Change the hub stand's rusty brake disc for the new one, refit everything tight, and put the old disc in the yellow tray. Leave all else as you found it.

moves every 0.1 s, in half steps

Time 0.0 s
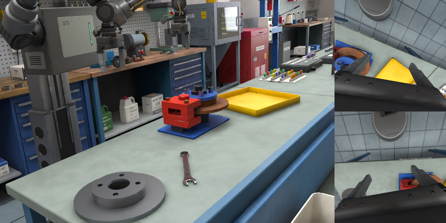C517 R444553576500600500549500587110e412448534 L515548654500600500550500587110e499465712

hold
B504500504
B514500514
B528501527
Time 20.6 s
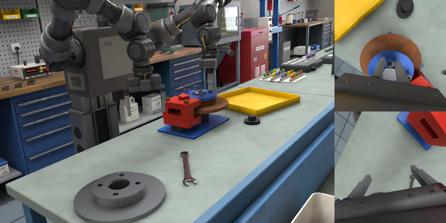C517 R477585524500600500597500523110e435480495 L541582584500600500472500404028e559488638

L498500499498612499500
L498498499500610500500e496488502
L500498500500612500500
L500500500500612500500
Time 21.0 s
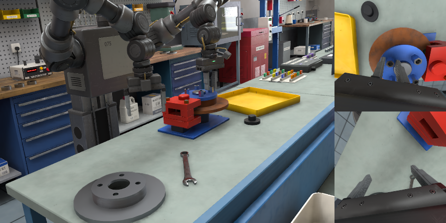C517 R477585524500600500597500523110e435480495 L540581584500600500410500457028e558486638

L500500500500612500500e493490499
L500500500500612500500
L500500500500610500500
L500500500500612500500e494490501
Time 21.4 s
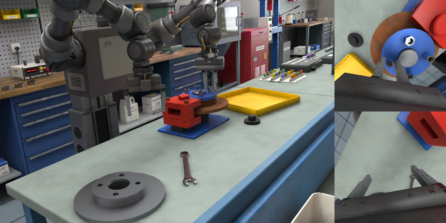C517 R477585524500600500597500523110e435480495 L540582584500600500407500537028e557484637

L502500501500612500500
L500500500500612500500
L498498499500608500500e494490498
L500498500500600500500
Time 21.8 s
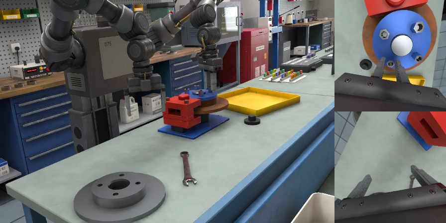C517 R477585524500600500597500523110e435480495 L540582584500600500466500594028e555482637

L500500500500584500500
L500500500500552500500
hold
hold
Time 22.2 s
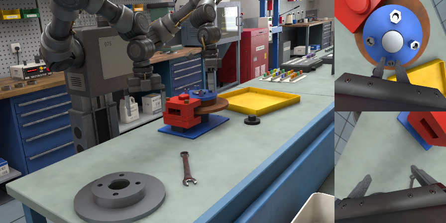C517 R477585524500600500597500523110e435480495 L541582584500600500506500600028e555482637

L500500500500500500482
hold
hold
hold
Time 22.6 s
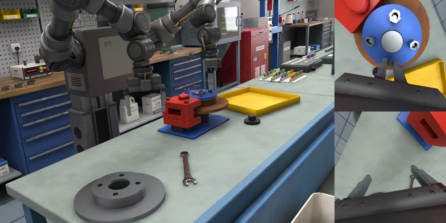C517 R477585524500600500597500523110e435480495 L541582584500600500506500600018e555482637

hold
hold
L498500499500500500492
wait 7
L498500499500464500500e499498502
L498500499500426500500
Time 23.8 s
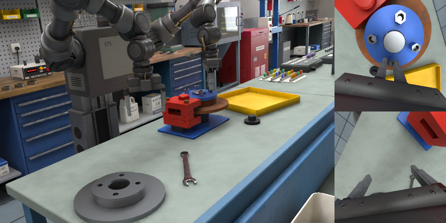C517 R477585524500600500597500523110e435480495 L541582584500600500487500599018e555482637

L498500499500404500500
L498500499500394500500e506506502
L500500497500390500500
L500500497500388500500
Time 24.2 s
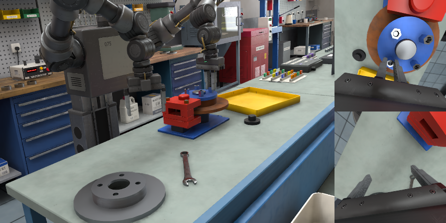C517 R477585524500600500597500523110e435480495 L540581584500600500421500561018e556483637

L500500497500388500500e506508502
L500500497500390500500
L500500497500388500500
L501500496500388500500e506506502
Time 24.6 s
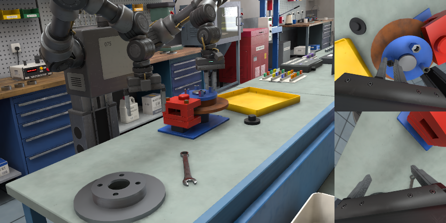C517 R477585525500600500597500523110e435480495 L540581584500600500402500482018e558485638

L502500497500390500500
L502500497500388500500
L502500497500388500500e504506501
L502500497500386500500
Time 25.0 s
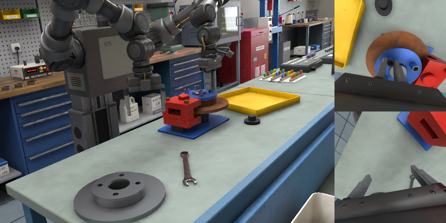C517 R477585525500600500597500523110e435480495 L540581584500600500447500415018e559487638

L502500497500388500500
L502500497500388500500
L504500498500388500500e503506500
L504500498500388500500
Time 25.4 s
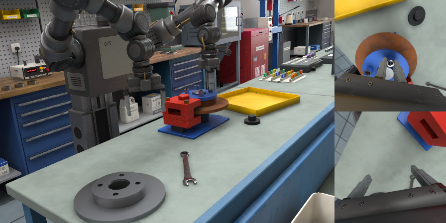C517 R477585524500600500597500523110e435480495 L540581584500600500526500403018e560489638

L503500500500388500500
L503500500500386500500e503506500
L503500500502388501500
L503500500502388501500
